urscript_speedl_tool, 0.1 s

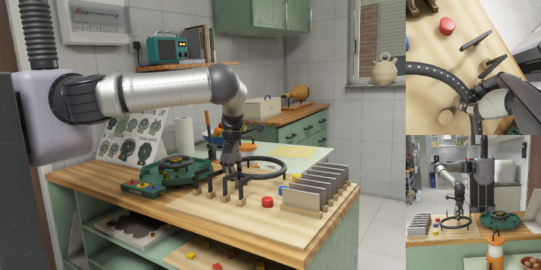R 86 333 956, 23 91 35, -52 42 -75, 14, tips 17 32 105, 17 61 108, 3 56 108, -8 34 56. Base. Camera 390, -2 20 98, 100 8 0

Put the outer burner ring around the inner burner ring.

speedl(in_tool([-0.002, -0.006, -0.009, 0.00, 0.00, 0.00]), a=5)
rq_move(254)
set_thumb([0.000, 0.000, 0.000])
set_index([0.000, 0.000, 0.000])
set_middle([0.000, 0.000, 0.000])
set_ring([0.000, 0.000, 0.000])
set_base([0.000, 0.000, 0.00])
